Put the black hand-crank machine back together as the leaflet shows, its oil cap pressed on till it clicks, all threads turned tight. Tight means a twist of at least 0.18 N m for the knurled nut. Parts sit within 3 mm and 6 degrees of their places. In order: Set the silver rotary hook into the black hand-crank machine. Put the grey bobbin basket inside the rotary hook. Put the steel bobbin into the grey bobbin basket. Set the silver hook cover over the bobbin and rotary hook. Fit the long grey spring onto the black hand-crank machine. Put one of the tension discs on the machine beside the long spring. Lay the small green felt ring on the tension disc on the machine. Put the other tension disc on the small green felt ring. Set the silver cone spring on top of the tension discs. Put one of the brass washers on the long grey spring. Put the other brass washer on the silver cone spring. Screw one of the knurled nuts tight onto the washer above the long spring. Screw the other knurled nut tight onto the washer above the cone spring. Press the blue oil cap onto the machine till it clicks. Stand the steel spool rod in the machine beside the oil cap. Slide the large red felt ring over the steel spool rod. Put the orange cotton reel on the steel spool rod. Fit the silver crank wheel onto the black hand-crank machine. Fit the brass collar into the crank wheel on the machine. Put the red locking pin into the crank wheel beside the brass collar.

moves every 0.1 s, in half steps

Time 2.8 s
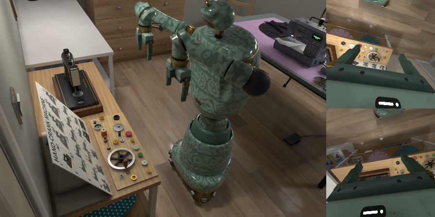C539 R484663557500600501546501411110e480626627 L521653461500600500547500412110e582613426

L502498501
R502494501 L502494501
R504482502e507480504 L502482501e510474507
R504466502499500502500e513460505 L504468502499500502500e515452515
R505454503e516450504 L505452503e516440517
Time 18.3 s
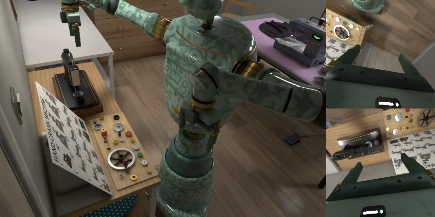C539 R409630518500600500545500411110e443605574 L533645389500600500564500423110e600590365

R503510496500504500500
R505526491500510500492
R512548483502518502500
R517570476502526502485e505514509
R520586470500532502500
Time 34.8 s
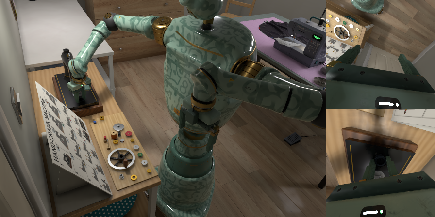C539 R402720525492600506438500421032e441626572 L533645389500600500564500423110e600590365

hold
R502500500500500500510
R502500500500500500508
R500500500500500500504
R500500500
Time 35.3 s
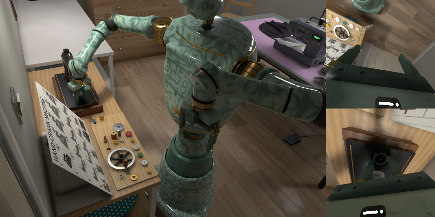C539 R402720525492599506438500421041e441626571 L533645389500600500564500423110e600590365

R502496498500496500503
R518484484500488500500
R537472467500482500500
R557480447500478500500
R573494435500476500496
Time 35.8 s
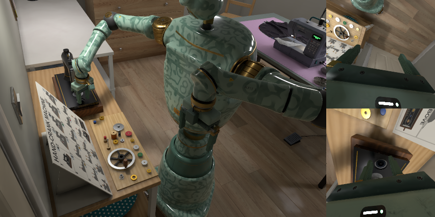C539 R408716520491599505446500416044e441625572 L533645390500600500564500423110e600590365

R578504428500474500500
R578504428500474498500
R580504428500474498500
R580504430500474500496e479512449
R580504430500474500500e478512441
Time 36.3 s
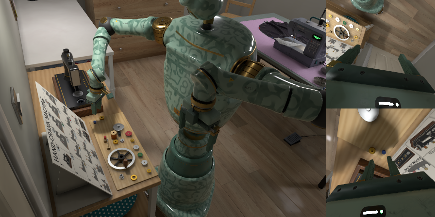C539 R430717499491600503470500404036e437629561 L533645389500600500564500423110e600590365

R578504428500474500500
R580504430500474500500
R580504428500474500497
R580504428500474500500
R578506432500476500500
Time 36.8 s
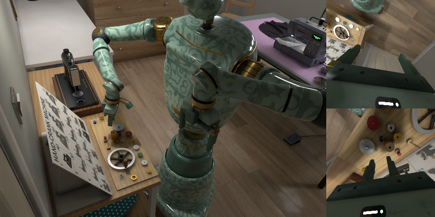C539 R451718480489599501494501400033e432635541 L533645389500600500564500423110e600590365

R571522437498482498500
R560542445
R537552467500498500500
R516552486e512530473
R504538499e507518491
